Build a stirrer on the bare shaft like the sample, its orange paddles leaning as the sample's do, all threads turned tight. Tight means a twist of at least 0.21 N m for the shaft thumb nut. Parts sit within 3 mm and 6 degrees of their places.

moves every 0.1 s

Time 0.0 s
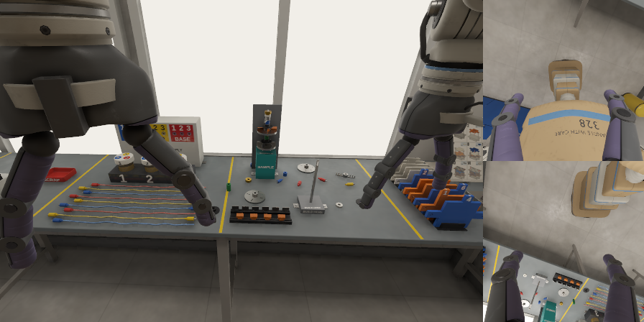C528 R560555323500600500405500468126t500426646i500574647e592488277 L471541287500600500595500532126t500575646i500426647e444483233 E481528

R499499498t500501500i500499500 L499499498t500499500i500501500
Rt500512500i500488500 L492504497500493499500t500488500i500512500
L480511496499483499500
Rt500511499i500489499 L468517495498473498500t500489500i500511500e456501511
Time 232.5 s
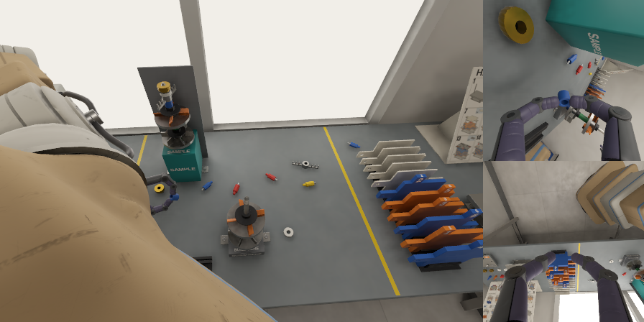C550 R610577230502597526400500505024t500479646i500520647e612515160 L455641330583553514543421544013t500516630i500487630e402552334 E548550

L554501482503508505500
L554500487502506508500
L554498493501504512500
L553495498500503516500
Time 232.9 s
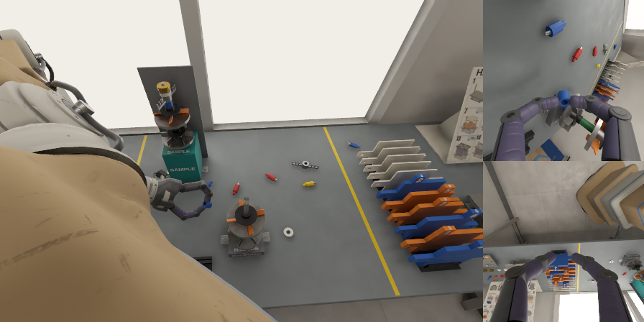C550 R610577230502597526400500505024t500479646i500520647e612515160 L477641326576564510556427539013t500516630i500487630e403549336 E548550

L547493502500502518500
L540491505500501519500
L533489506500500519500
L527488507499500519500
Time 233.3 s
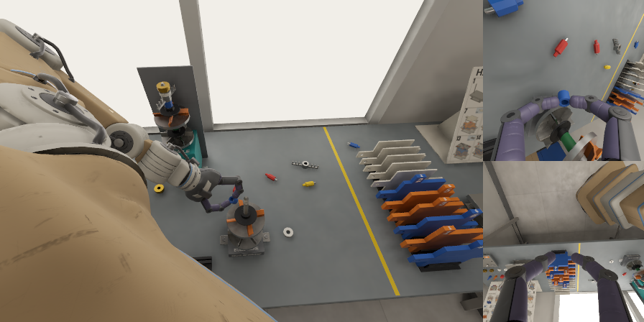C550 R610577230502597526400500505024t500479646i500520647e612515159 L493638328558581509573444539013t500516630i500487630e407549339 E548550

L521487508499500519500
L517485511500500519500e553509529
L514482513500501520500
L511479512500502521500
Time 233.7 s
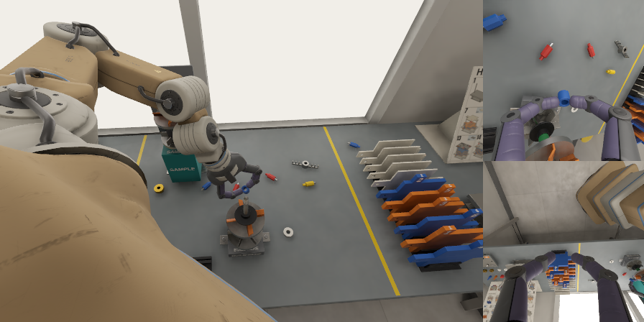C550 R610577229502597526400500505024t500479646i500520647e611515159 L500631332536593508585463538013t500516630i500487630e425552349 E548550

L507476509498504521500e561483519
L503473504497506520500e551473513
L500469499495509518500e542466508
L497467494494512515500e531464503
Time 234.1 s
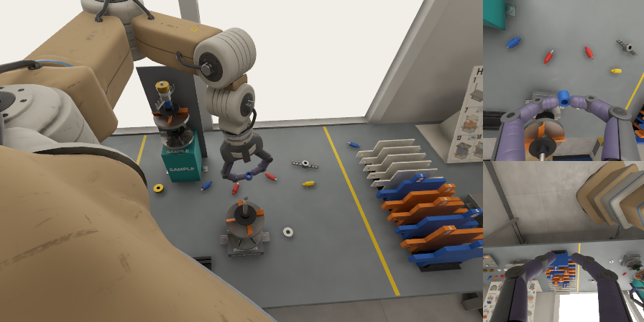C550 R610577229502597526400500505024t500479646i500520647e611515159 L502619334513599502595487529013t500516630i500487630e445542354 E548550

Re501500502 L495468490494514512500e520465500
L495470487493516508500e513468497
L494473484493518505500e505473496
L496474482493518502500e502476496
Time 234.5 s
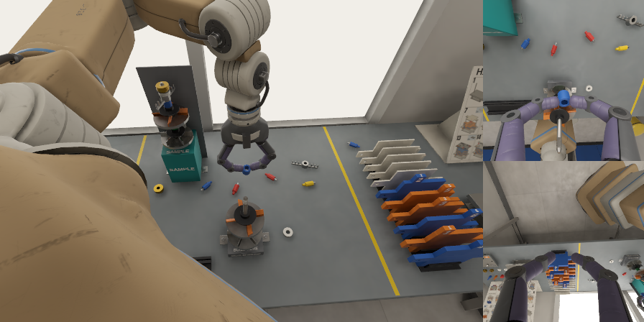C550 R610577229501597526400500505024t500479646i500520647e611515159 L500607329503600492600497507013t500516630i500487630e450528354 E548550

L496477481493518501500e501479496
L497479482493518500500e500480495
L498482482493518499500e500482495
L499484481494518499500e502484496
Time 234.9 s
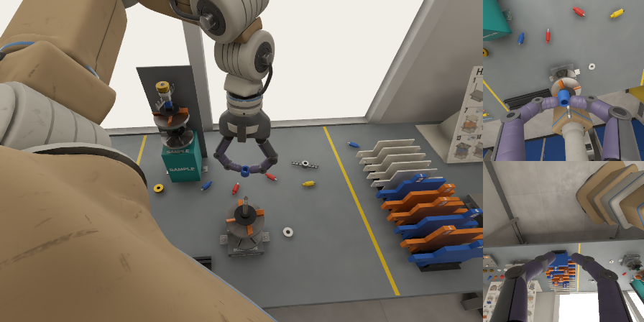C550 R610577229501597526400500505024t500479646i500520647e611515159 L499600322501599484599497484013t500516630i500487630e449520352 E548550

L499486480494518499500e505484495
L499488478494519499500e507484495
L499490477495519499500
L499493478496518499500
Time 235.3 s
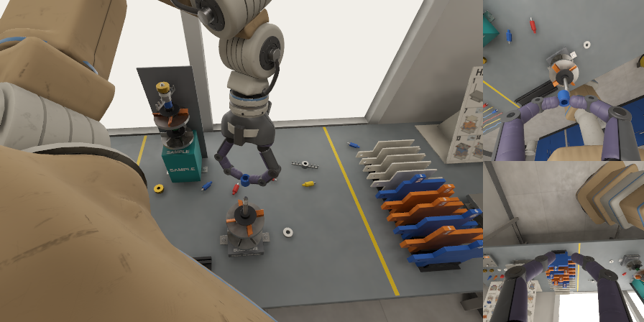C550 R610577229501597526400500505024t500479646i500520647e611515159 L499596312496597477589493456013t500516630i500487630e452514350 E548550

L500498479496516499500
L500500482497512500500
L500500490498506500500
hold
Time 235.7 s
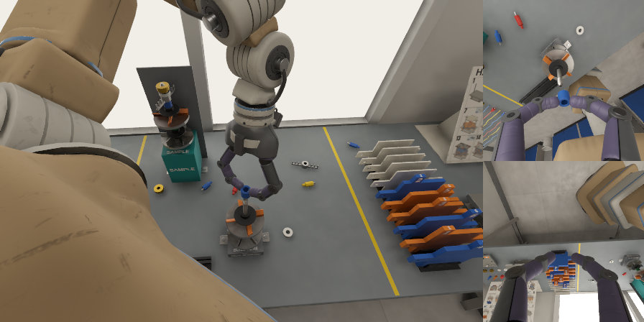C550 R610577229501597526400500505024t500479646i500520647e611515159 L499596307493596474582491444013t500516630i500487630e457513349 E548550

hold
hold
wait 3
L498499500
L498500500
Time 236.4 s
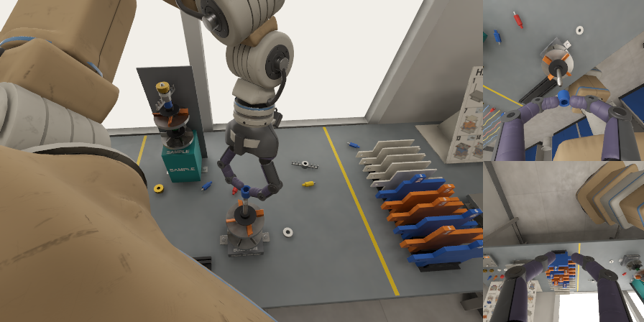C550 R610577229501597526400500505024t500479646i500520647e611515159 L499596307493596474582490444013t500516630i500487630e456513349 E548550

L498500500
hold
hold
L499507502
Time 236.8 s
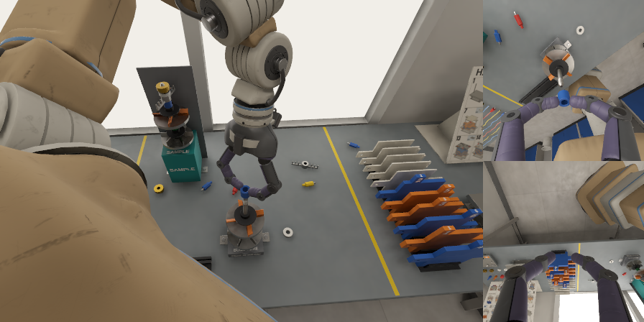C550 R610577229501597526400500505024t500479646i500520647e611515159 L499596307493596474582490444013t500516630i500487630e456514349 E548550

L498515505
L498519504
L499520501
L499526499
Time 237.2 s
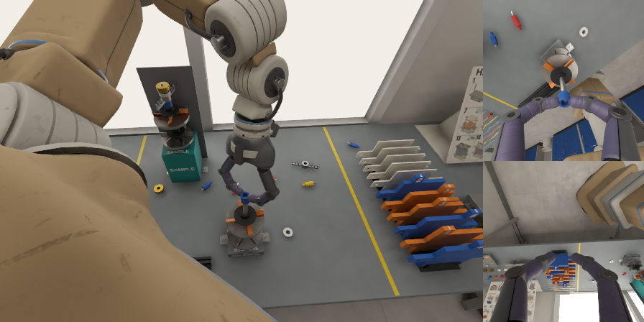C550 R610577229501597526400500505024t500479646i500520647e611515159 L499605308493596473582490444013t500517630i500487630e458518351 E548550

L498532500e511517503
L498528500
L498519500
L498509500
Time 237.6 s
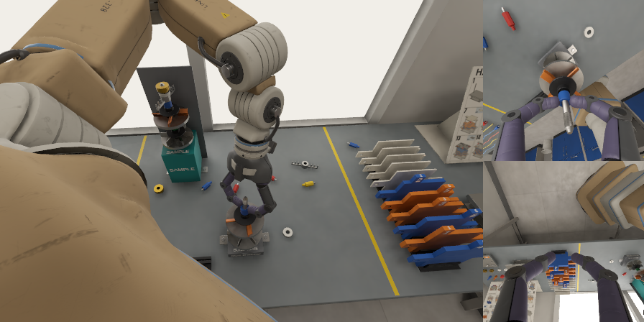C550 R610577229501597526400500505024t500479646i500520647e611515159 L499615308493596474582491444013t500517630i500487630e461525352 E548550

hold
hold
hold
L499502500
L499505499
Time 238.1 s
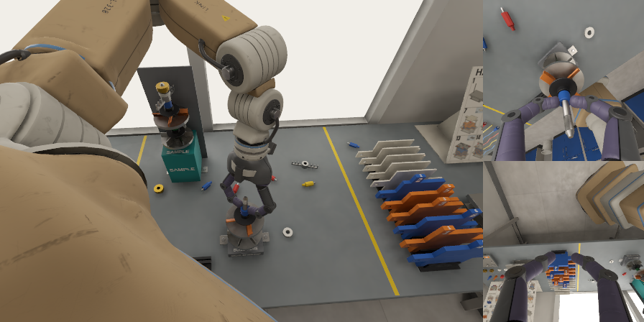C550 R610577229501597526400500505024t500479646i500520647e611515159 L499616308493596474582491444013t500517630i500487630e462525352 E548550

L499504499
L499502499
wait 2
Lt500498499i500504499
L499500499t500501500i500501500
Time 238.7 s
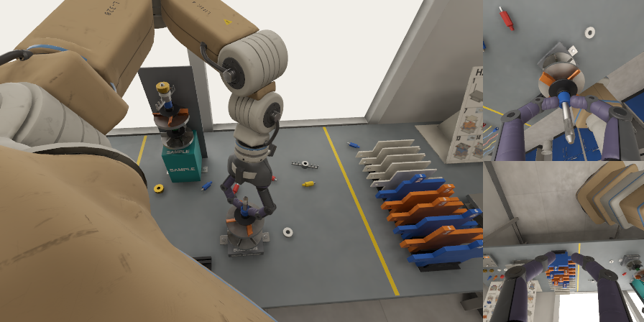C550 R610577229501597526400500505024t500479646i500520647e611515159 L499617308493596474582491444013t500517629i500487630e462526353 E548550

L499499499t500502500i500498500
Lt500504500i500496500
L499498499t500509500i500487500
L500496500t500510501i500487501
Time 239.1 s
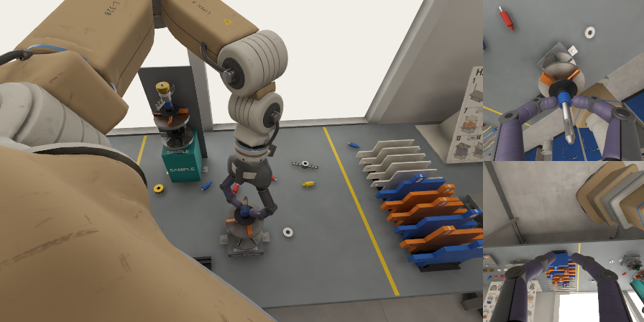C550 R610577229501597526400500505024t500479646i500520647e611515159 L499617308493596474582491444019t500520630i500485630e462526352 E548550

L503488505t500506501i500491501
L507481511500498500500t500501500
L512485518500486501500
L516495523499473501500
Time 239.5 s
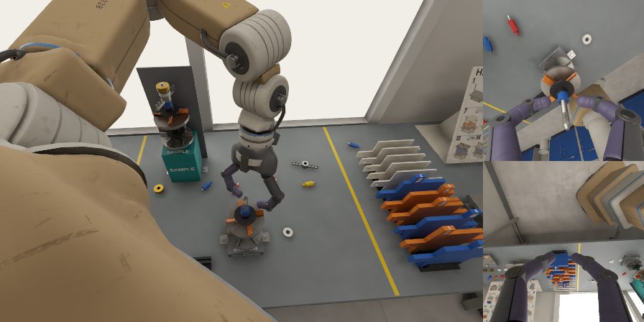C550 R610577229501597526400500505024t500479646i500520647e611515159 L502612312495596473586491450036t500527630i500474631e460523352 E548550

L520505527498462502500
L523511530497457502500
L525515533497455501500
L526516534497455501500e495515503
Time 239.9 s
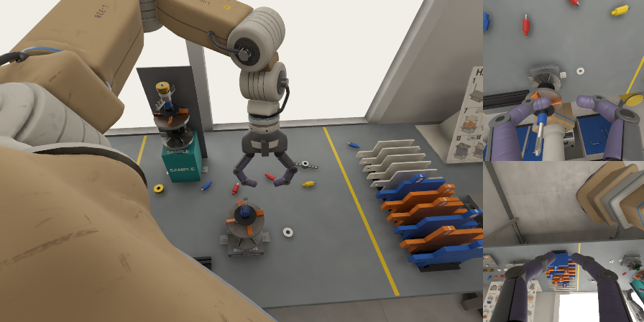C550 R610577229501597526400500505024t500479646i500520647e611515159 L512616325509595470600493506036t500527630i500474631e456529354 E548550

L528518535497454500500e499515502
L529519536497454500500
L530520537497454499500
L530521537498455498500
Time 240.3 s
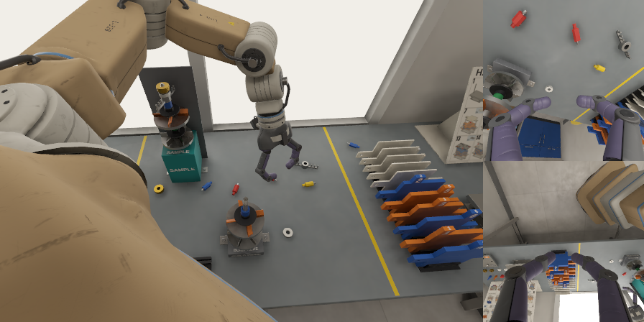C550 R610577229501597526400500505024t500479646i500520647e611515159 L525624340526594476575496567036t500527630i500474631e456536354 E548550

L531522539498455498500
L532523539498455497500
L532525539498455496500
L531526537499456496500
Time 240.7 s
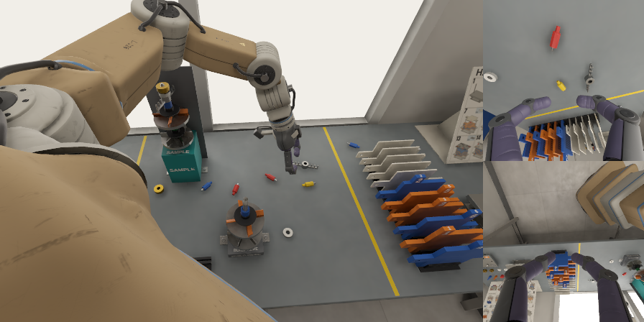C550 R610577229501597526400500505024t500479646i500520647e611515159 L538635357538592494519499598036t500527630i500474631e462546353 E548550

L528523533499461497500
L523518526500469497500e527517491
L514510515501481497500
hold
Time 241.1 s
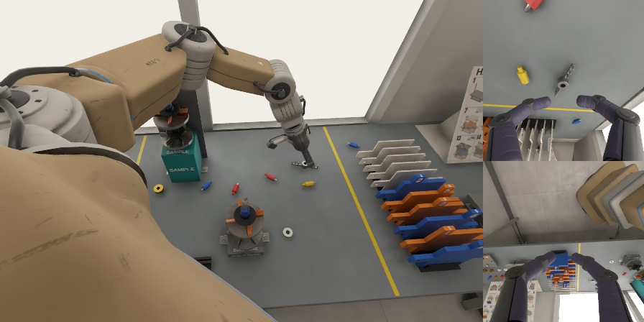C550 R609577229501597526400500505024t500479646i500520647e611515159 L547642369540591510476500597036t500527630i500474631e471553350 E548550

L500499499
hold
hold
hold
hold
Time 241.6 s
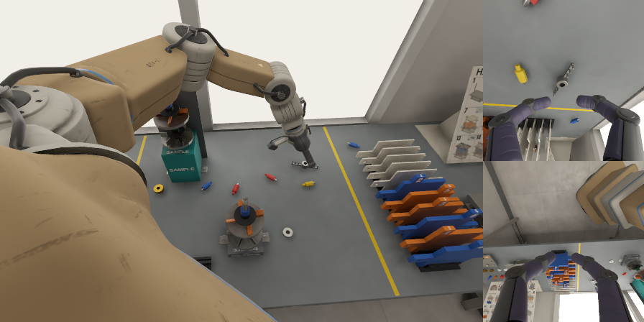C550 R609577229501597526400500505024t500479646i500520647e611515159 L548643369541591512473500596036t500527630i500474631e471553350 E548550

hold
hold
L503512499500497500500
L506524500500495500500
L505527499500496500500
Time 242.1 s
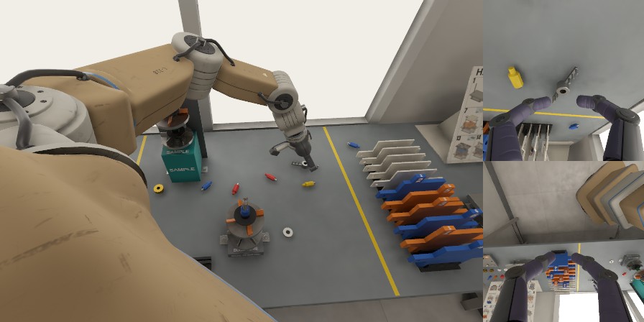C550 R609577229501597526400500505024t500479646i500520647e611515159 L550648370540591513470500595036t500527630i500474631e474557349 E548550

L501521499500498500500
L499510499
hold
hold
L498499499
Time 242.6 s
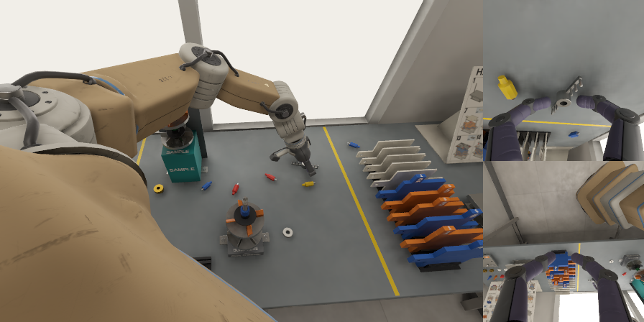C550 R609577229501597526400500505024t500479646i500520647e611515159 L550654370540591513468500595036t500527630i500474631e476561347 E548550

Lt500493500i500505500
hold
Li500505500
Li500505500
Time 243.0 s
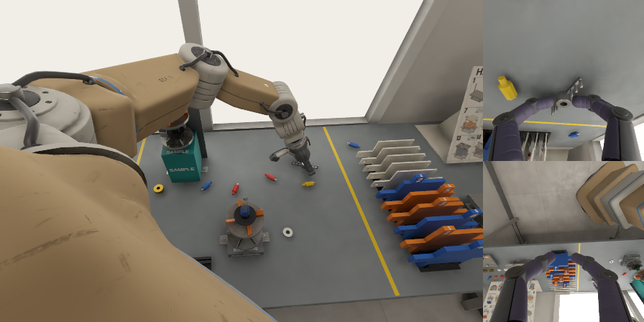C550 R609577229501597526400500505024t500479646i500520647e611515159 L550654370540591513468500595025t500520630i500479631e476561347 E548550

Li500505500
Lt500499500i500505500
Lt500498500i500505500
Lt500497500i500505500
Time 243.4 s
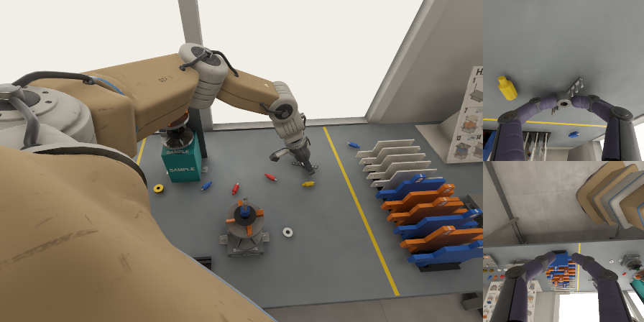C550 R609577229501597526400500505024t500479646i500520647e611515159 L550654370540591513468500595019t500519630i500483631e476561347 E548550

Lt500501500i500501500
Lt500497498i500507496
Lt500493495i500513492
Lt500489494i500517489
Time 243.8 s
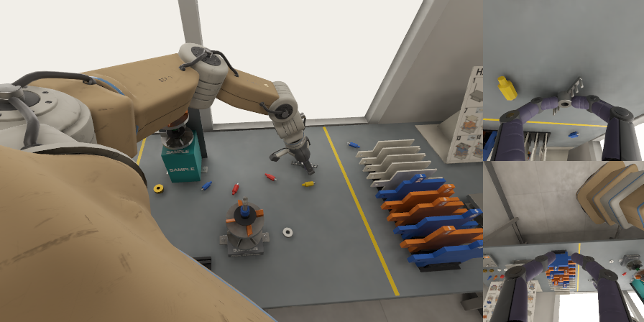C550 R609577229501597526400500505024t500479646i500520647e611515159 L550654370540591513468500595016t500518629i500486630e476561347 E548550

L499497499i500515491
L499488499500501500500t500489495i500517490
L498477497500504500500t500489495
L494467488500513500500
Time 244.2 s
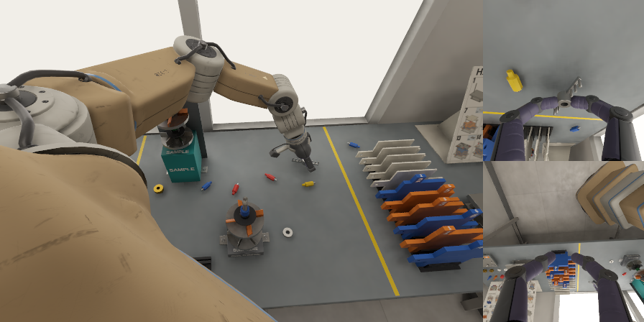C550 R609577229501597526400500505024t500479646i500520647e611515159 L550648369540591512472500596015t500517629i500486630e474558348 E548550

L490460478500523500500
L485456469500531500500
L482457463499535500500e482469509
L481460460499538500500
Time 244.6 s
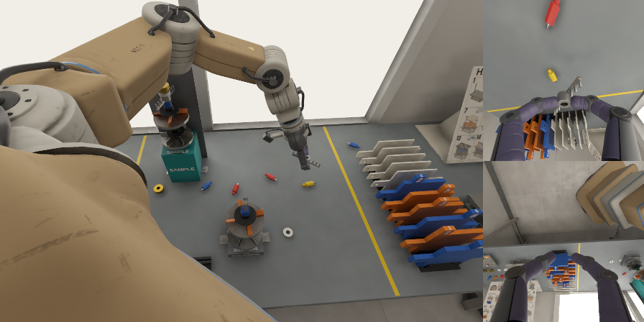C550 R609577229501597526400500505024t500479646i500520647e611515159 L544631355542591494516499599015t500517629i500485630e465546353 E548550

L480462458499541501500
L479464457499542501500
L479466458499542500500
L478467458499543500500
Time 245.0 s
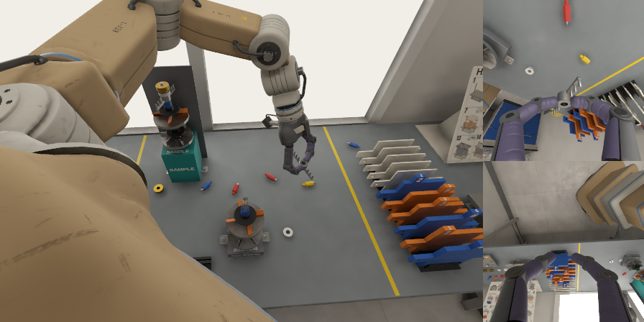C550 R610577229501597526400500505024t500479646i500520647e611515159 L535617337531591471569499572015t500517629i500485630e461536354 E548550

L477469459499543501500
L477470459500543501500e515473494
L476471459500543501500e518472492
L474472460499544501500e520473490
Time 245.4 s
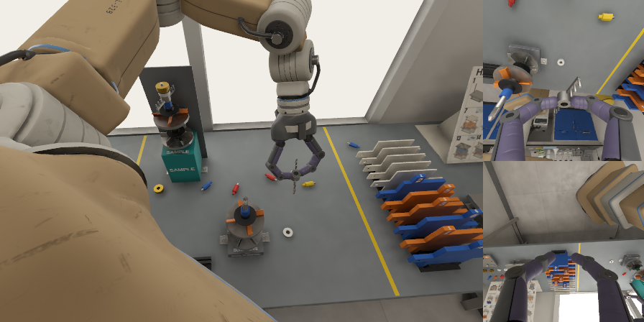C550 R610577229501597526400500505024t500479646i500520647e611515159 L525605321509591460598499520015t500517629i500485630e465525352 E548550

L472474461499544501500
L470477463499544501500
L466480466499544501500
L461485473499543501500
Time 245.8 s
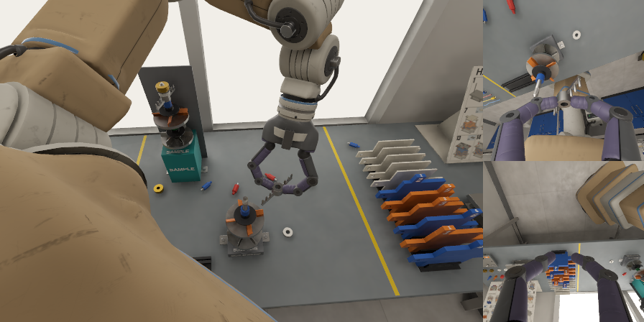C550 R609577229501597526400500505024t500479646i500520647e611515159 L514597308486591461594500467015t500517629i500485630e471516347 E548550

L457491481500542501500
L458498493500539500500
L464503502499533501500e505490494
L479504504499519501500e504494496
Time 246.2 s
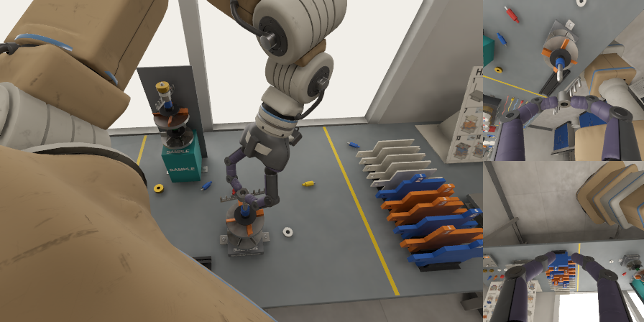C550 R610577229501597526400500505024t500479646i500520647e611515159 L496597305466591475560500420015t500517629i500485630e473510344 E548550

L492501502
hold
hold
L499499499500501500500
hold
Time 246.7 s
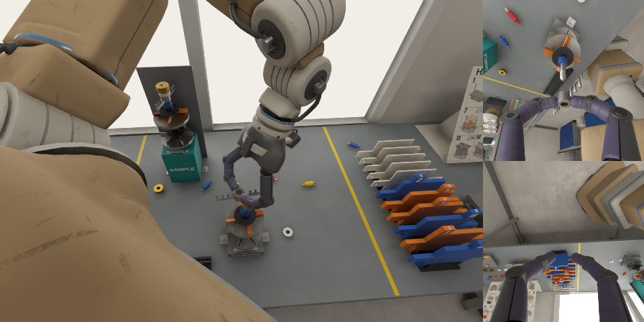C550 R610577229501597526400500505024t500479646i500520647e611515159 L495597305465591476558500419015t500517629i500485630e474509344 E548550

L499499499500500500500
hold
hold
L503505504
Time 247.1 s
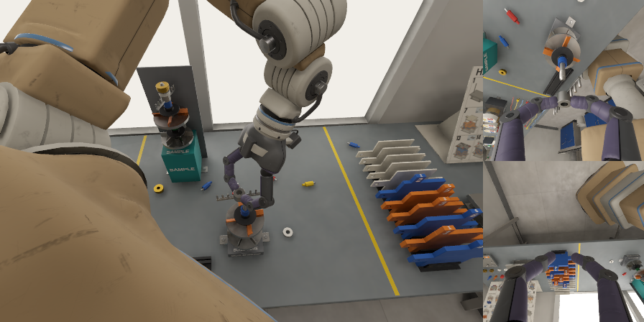C550 R610577229501597526400500505024t500479646i500520647e611515159 L496597305465591476558500418015t500517629i500486630e474509344 E548550

L507511507
L506515506
L503517503
L500520500
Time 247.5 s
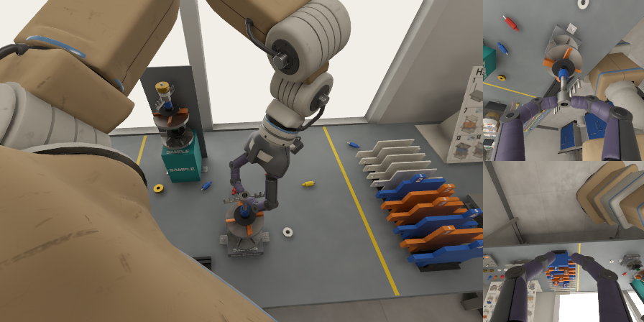C550 R610577229501597526400500505024t500479646i500520647e611515159 L498604307465590475558500418015t500517629i500486630e477513344 E548550

L498523499
L498520499
L498515499
L498507499
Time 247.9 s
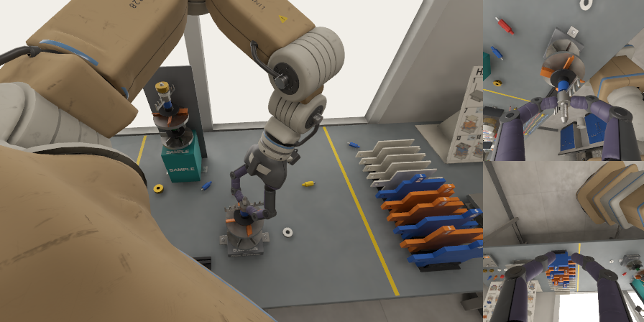C550 R609577229501597526400500505024t500479646i500520647e611515159 L498612307465590475558500419015t500517629i500485630e480519345 E548550

hold
hold
L498500499t500492496i500514492
Lt500497499i500505498
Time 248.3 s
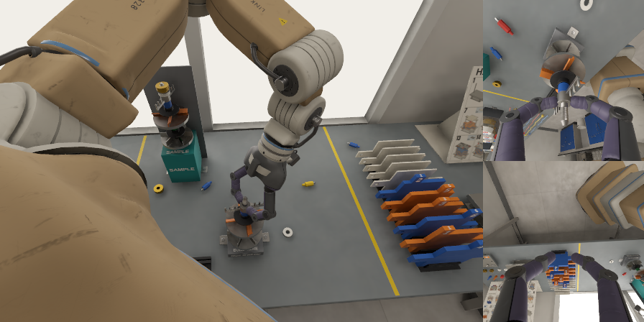C550 R609577229501597526400500505024t500479646i500520647e611515159 L498612307465591476558500419015t500517629i500485630e480519345 E548550

L499500499t500501500i500499500
Lt500503500i500497500
Lt500506501i500495500
Lt500513502i500487500
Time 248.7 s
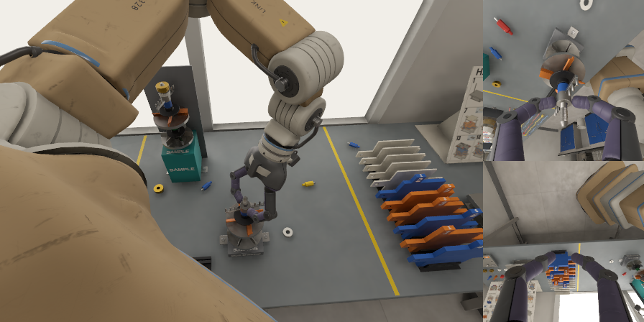C550 R609577229501597526400500505024t500479646i500520647e611515159 L498612307465591476558500419021t500520629i500483630e480520345 E548550

Lt500509501
L499497501t500505500i500492500
L503489503t500500499i500498500
L509481507501499499500
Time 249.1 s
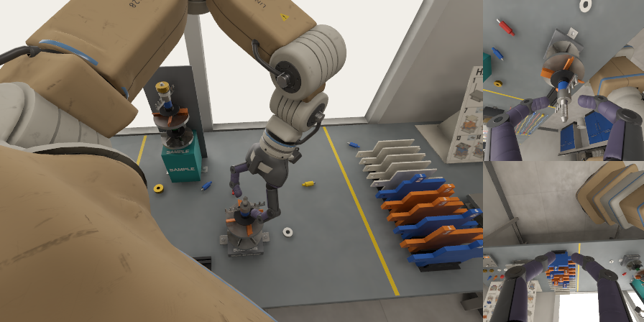C550 R610577229501597526400500505024t500479646i500520647e611515159 L499610308466591476558500419040t500529630i500472631e480519345 E548550

L518480513503495496500t500499500
L528483518506490492500
L538494521509486489500
L545505523511485489500e512500494
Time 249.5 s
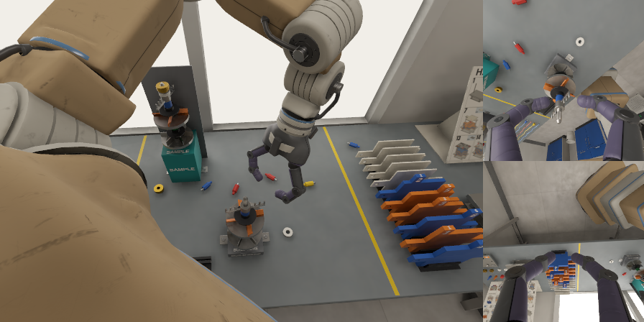C550 R610577229501597526400500505024t500479646i500520647e611515159 L513606316480596480570500428039t500528630i500473631e479514344 E548550

L549515522511486490500e522507492
L549520521511488491500e526512491
L548525520510488491500e529516489
L545527519510489492500e529520488
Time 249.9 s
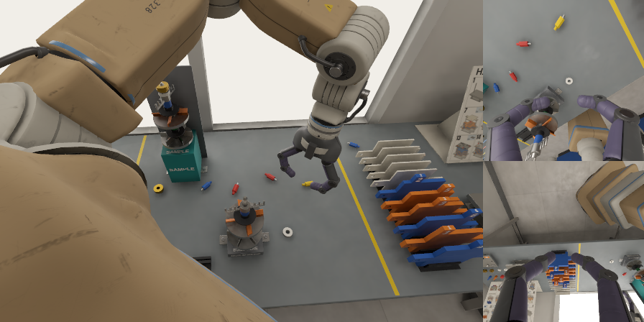C550 R609577229501597526400500505024t500479646i500520647e611515159 L534615326493599492582501442039t500528630i500473631e489518340 E548550

L539525517509491493500
L529520512507493495500
L516512507505496496500
hold
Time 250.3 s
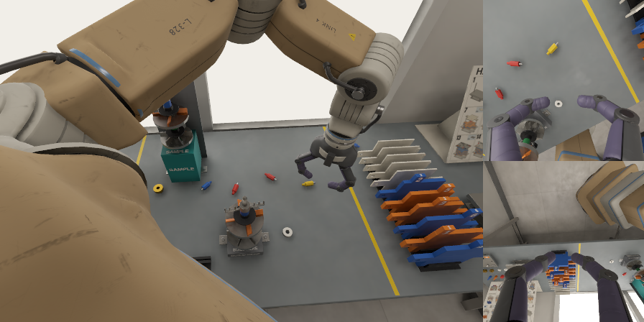C550 R609577229501597526400500505024t500479646i500520647e611515159 L545622330499600500586501449039t500528630i500473631e497525336 E548550

hold
hold
B499500500
B491496504
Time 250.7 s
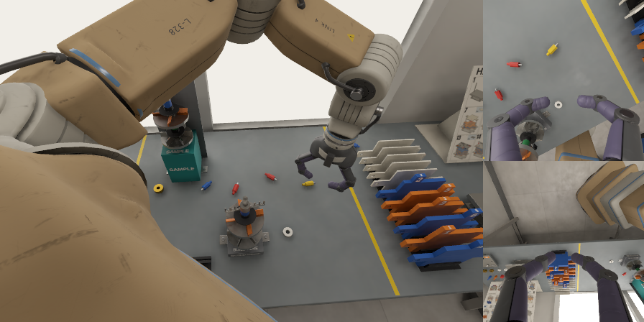C550 R609577229501597526400500505024t500479646i500520647e611515159 L545622330500600500586500449039t500528630i500473631e497525336 E548550

B477491511
L497497497500500500500 B464485517
B458483520
L498498497 B460484519
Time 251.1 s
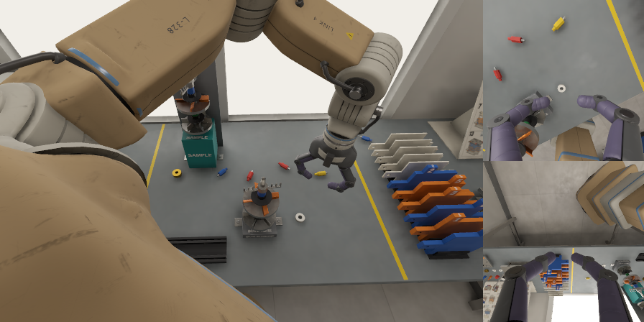C550 R609576228502597526400500505024t500479646i500520647e610515158 L544621329500600500586500449039t500528630i500473631e496524336 E548550

B472489513
hold
hold
hold
